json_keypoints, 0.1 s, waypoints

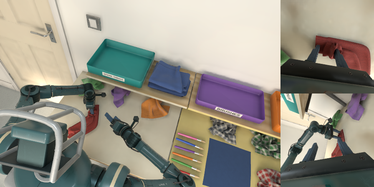R 418 -33 196, 52 81 -26, 38 -49 -78, 66. L 521 158 18, -1 -1 -100, -93 -36 1, 49. Base. Camera -83 -305 1167, 59 14 -80, 33 -94 7
{"right": {"points": [355.4, -130.7, 227.9, 401.6, -12.0, 230.0, 433.8, -54.3, 162.7]}, "left": {"points": [521.5, 159.3, 138.5, 488.7, 145.6, 18.8, 553.0, 170.4, 18.2]}, "base": [0.0, 0.0, 0.000]}

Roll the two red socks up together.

{"right": {"points": [354.8, -130.5, 227.2, 402.2, -12.2, 230.4, 433.7, -54.2, 162.5]}, "left": {"points": [519.7, 158.4, 135.7, 492.0, 147.0, 16.0, 546.0, 167.8, 15.5]}, "base": [-0.5, -1.1, 0.000]}
